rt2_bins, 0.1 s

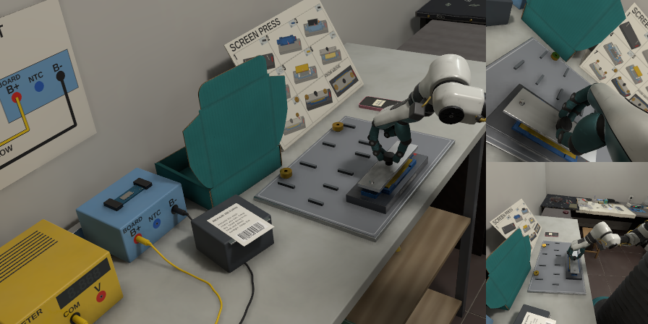R 375 -330 84, 3 -1 -100, 94 -33 3, 17, tips 15 32 124, 24 63 125, 6 65 125, -10 43 56, -22 42 51. Base. Camera 280 760 771, 31 -79 -53, -95 -29 -12

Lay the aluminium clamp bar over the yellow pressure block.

0 128 128 128 128 128 128 251 128 128 128 128 128 128 128 128 128 128 128 128 128 128 128 128 128 128
